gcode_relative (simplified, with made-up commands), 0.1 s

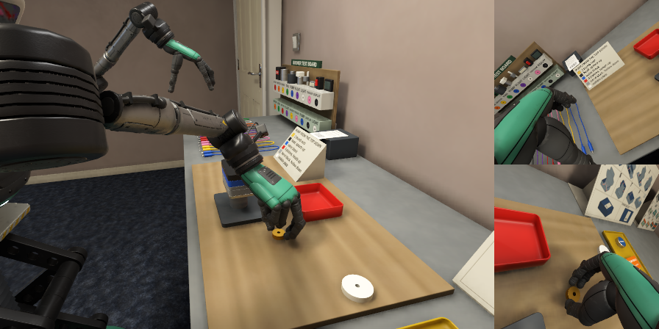R 624 -101 834, 1 0 -100, 70 -71 1, 23, tips 15 28 124, 24 65 125, 6 68 125, -10 43 56, -22 42 51. L 490 325 1067, 0 0 -100, -100 0 0, 96, tips 15 12 123, 21 -106 124, 4 -106 125, -12 -107 122, -28 -104 102. Camera 472 -537 1165, 19 90 -39, 98 -22 -3

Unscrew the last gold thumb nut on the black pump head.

T1 G91 G1 X-0.5 Y0.1 Z0.3 A0.0 B0.0 C0.0 S35.7
T1 M100 (ring) 0.0 -1.1 1.7
T1 M100 (little) 0.5 -0.6 2.2
